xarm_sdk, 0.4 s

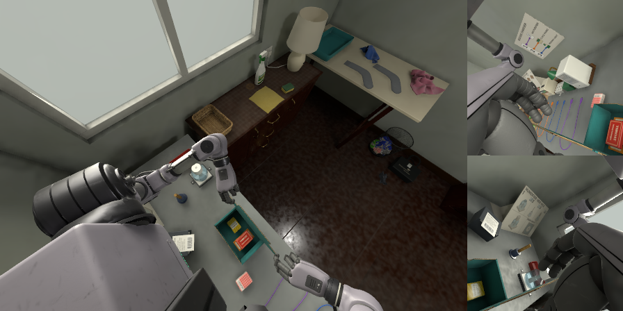R 265 -164 350, 9 48 -87, -64 70 32, 49, tips 15 15 124, 23 79 126, 5 79 125, -11 40 66, -27 38 59. L 265 144 351, 9 -48 -87, 64 70 -32, 48, tips 15 -15 125, 23 -78 125, 5 -78 125, -11 -40 66, -27 -38 60. Base. Camera 198 46 1011, 26 31 -91, 77 -64 0
right.set_servo_cartesian([265.2, -163.5, 350.1, 159.8, 22.1, -145.3])
right.set_gripper_position(432)
right.move_thumb(15.1, 15.1, 124.3)
right.move_index(23.4, 78.8, 125.7)
right.move_middle(5.0, 78.9, 125.2)
right.move_ring(-11.3, 40.2, 65.8)
right.move_little(-27.0, 37.5, 59.3)
left.set_servo_cartesian([264.6, 144.1, 350.6, -159.9, 22.0, 145.3])
left.set_gripper_position(426)
left.move_thumb(15.0, -15.1, 124.5)
left.move_index(23.3, -78.2, 125.3)
left.move_middle(5.0, -78.2, 125.4)
left.move_ring(-11.3, -40.4, 65.7)
left.move_little(-27.0, -37.6, 59.9)
base.move(0.0, 0.0, 0.0)

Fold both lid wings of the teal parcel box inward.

right.set_servo_cartesian([266.5, -162.3, 301.7, 159.9, 22.1, -145.3])
right.move_thumb(15.9, 15.2, 124.3)
right.move_index(23.6, 79.2, 125.7)
right.move_middle(5.0, 78.4, 124.5)
right.move_ring(-11.5, 40.1, 65.9)
right.move_little(-27.2, 37.5, 58.7)
left.set_servo_cartesian([265.4, 145.8, 302.0, -159.9, 22.0, 145.3])
left.set_gripper_position(427)
left.move_thumb(14.8, -15.0, 124.6)
left.move_index(23.4, -77.8, 125.2)
left.move_middle(5.0, -78.0, 125.4)
left.move_ring(-11.4, -40.4, 65.1)
left.move_little(-27.0, -37.6, 60.2)
base.move(0.0, -0.1, 0.0)
